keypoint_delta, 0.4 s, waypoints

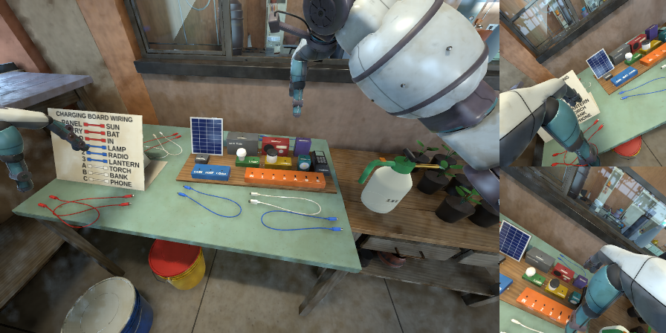R 135 205 529, -1 100 1, 14 -1 99, 119, tips 21 -14 152, 30 130 154, 6 130 155. L -467 279 335, 0 100 1, -14 1 -99, 119, tips 21 14 152, 30 -130 154, 6 -130 154. Base. Camera 573, 0 66 75, 100 0 0

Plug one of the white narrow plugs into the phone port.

R499500500t500500500i500500500m500500500 L499500500 B496458511
